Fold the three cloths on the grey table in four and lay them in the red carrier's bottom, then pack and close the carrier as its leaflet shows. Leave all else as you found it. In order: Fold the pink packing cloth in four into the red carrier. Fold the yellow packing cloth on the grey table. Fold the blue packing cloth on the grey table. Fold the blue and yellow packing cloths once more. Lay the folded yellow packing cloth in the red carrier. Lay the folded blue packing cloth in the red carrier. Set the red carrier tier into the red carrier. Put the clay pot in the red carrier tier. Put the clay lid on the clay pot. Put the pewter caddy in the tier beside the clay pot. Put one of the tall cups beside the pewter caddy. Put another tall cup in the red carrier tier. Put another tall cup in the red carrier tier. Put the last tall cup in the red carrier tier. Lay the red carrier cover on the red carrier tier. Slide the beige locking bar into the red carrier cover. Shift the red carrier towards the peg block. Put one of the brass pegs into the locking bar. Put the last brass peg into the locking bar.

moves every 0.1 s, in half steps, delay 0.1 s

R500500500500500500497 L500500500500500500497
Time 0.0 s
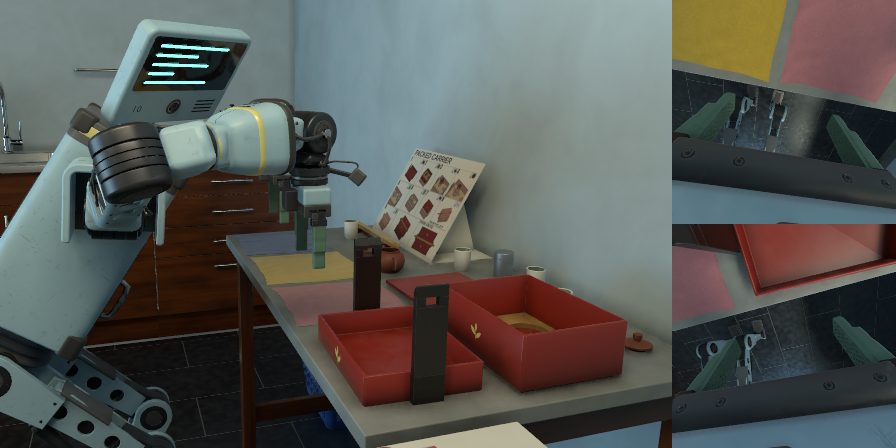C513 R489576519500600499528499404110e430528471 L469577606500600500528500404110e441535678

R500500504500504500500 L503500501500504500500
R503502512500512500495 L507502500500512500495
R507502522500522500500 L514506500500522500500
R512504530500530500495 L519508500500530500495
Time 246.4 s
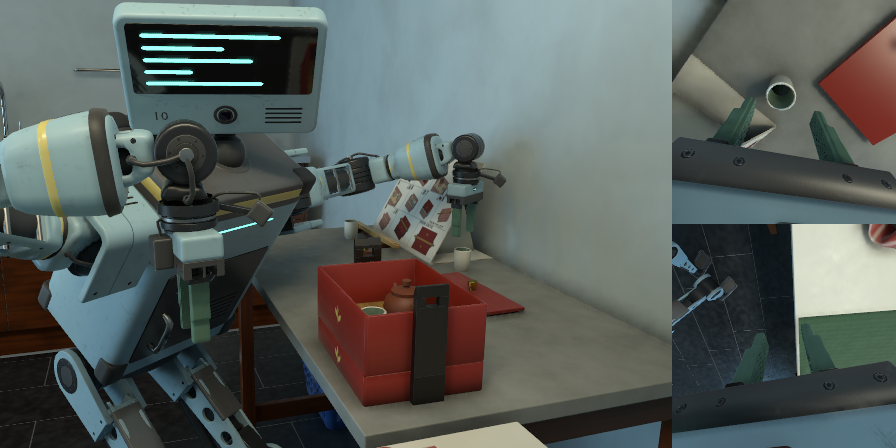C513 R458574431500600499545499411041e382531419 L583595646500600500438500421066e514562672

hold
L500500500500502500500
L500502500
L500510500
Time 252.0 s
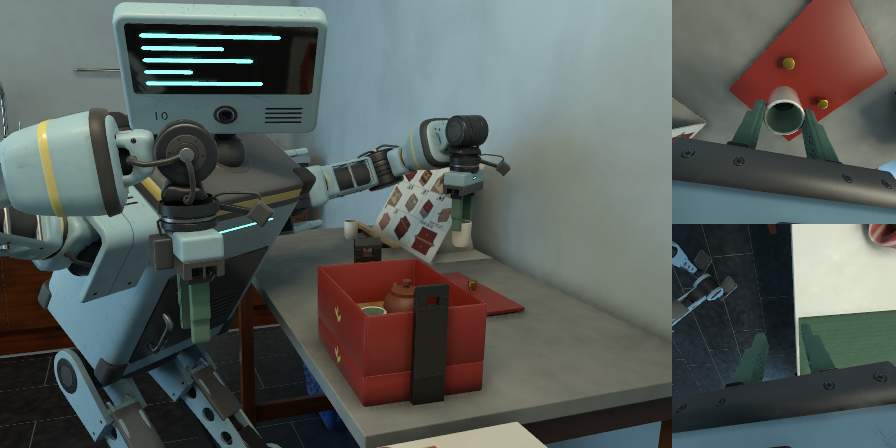C513 R458574431500600499545499411041e382531419 L572581599500600500441500419043e531556659

L478466405500496500500e545464443
L477468408e544472439
L477466408500498500500e543470433
L477468408498498501500e537468432
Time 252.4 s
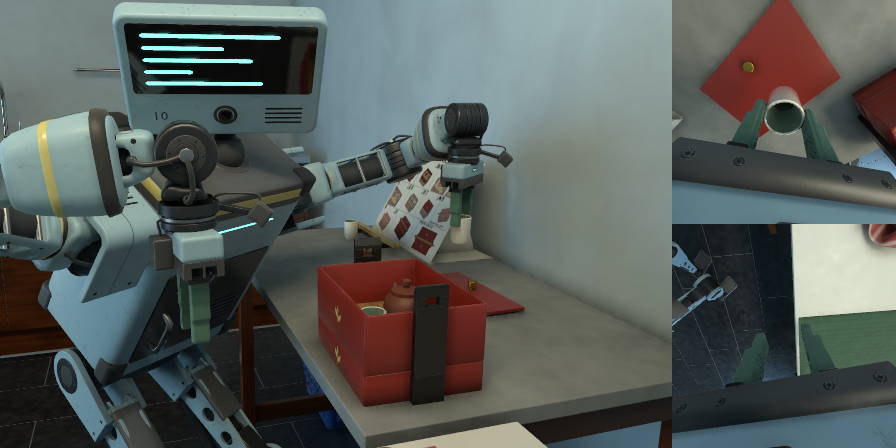C513 R458575431500600499545499411041e382531419 L567573578500600501443500418043e541549647

L469472410497496499500e531468433
L458480415e526474436
L447488420500498500500e521474439
L439494425e516472440
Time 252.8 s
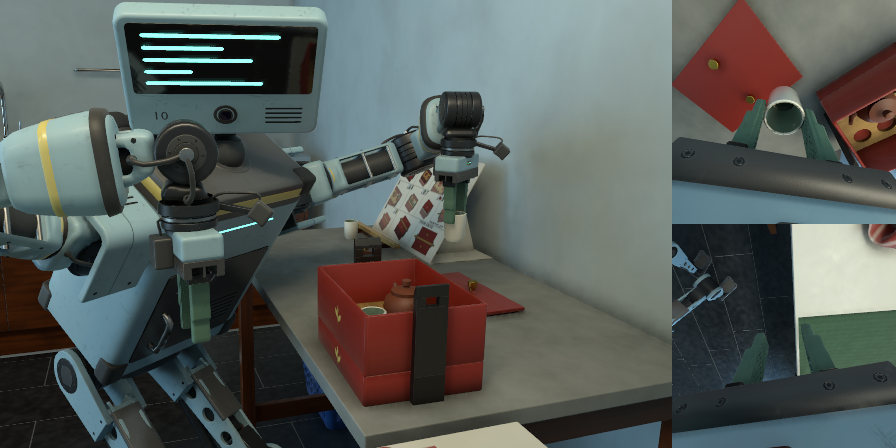C513 R458575431500600499545499411041e382531419 L559568559500600500445500416043e548542632

L432496427500498500500
L428498427
L428500427498498501500
L429500429498498501500
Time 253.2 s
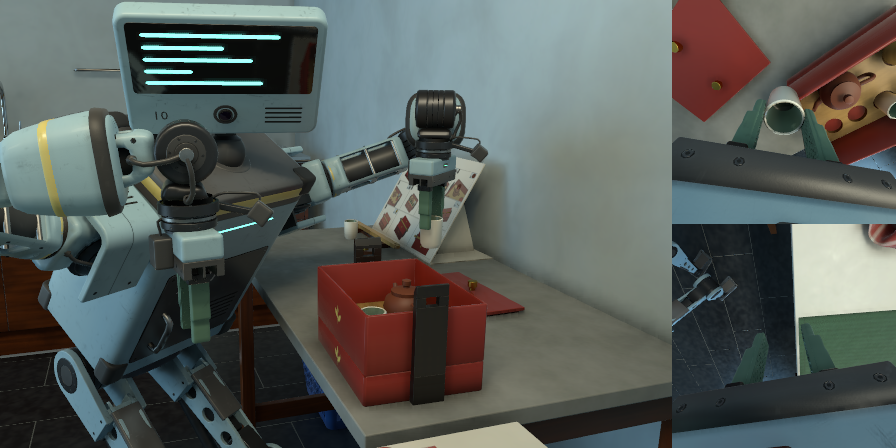C513 R458575431500600499545499411041e382531419 L544567543500600501446501416043e551537618

L429500429500498500500e501472423
L428500427500498500500e495468418
L428498427e492470420
L429500429498498501500
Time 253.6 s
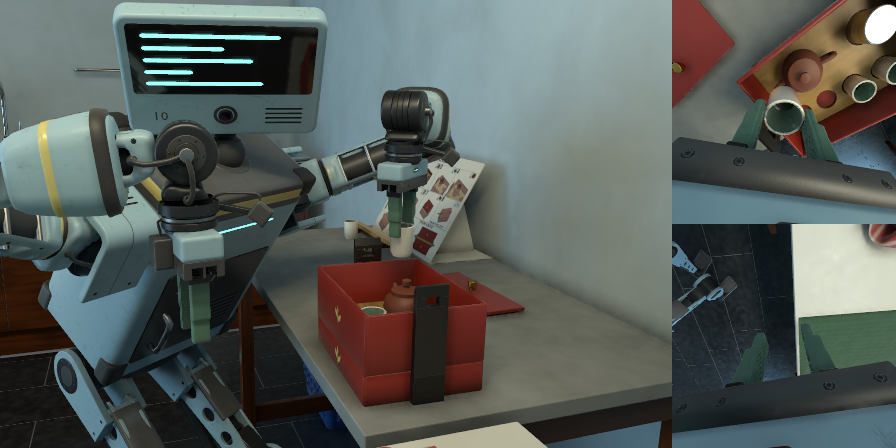C513 R458575431500600499545499411041e382531419 L528567528500600501448501415043e552531602

L434504433
L440508439500498500500
L451518453
L468530468
